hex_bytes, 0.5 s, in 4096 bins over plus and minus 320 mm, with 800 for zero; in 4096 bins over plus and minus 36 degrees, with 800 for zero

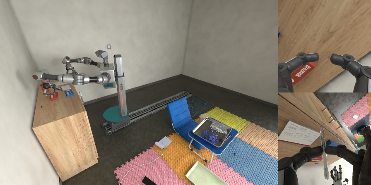R -961 553 1617, 27 84 -47, 95 -31 1, 1, tips 0 -11 129, 23 78 145, 0 8 131, -23 78 145. L -908 585 1094, 0 100 0, -35 0 -94, 19, tips 0 20 129, 23 -102 129, 0 -17 131, -23 -102 129. Base. Camera 1501, -1 46 89, 100 2 0

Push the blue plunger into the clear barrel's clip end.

800800800800800800FFF8008008008008008008008008008008008007BD9BE98B800800800D89800800800800800800800800800800800800800800800
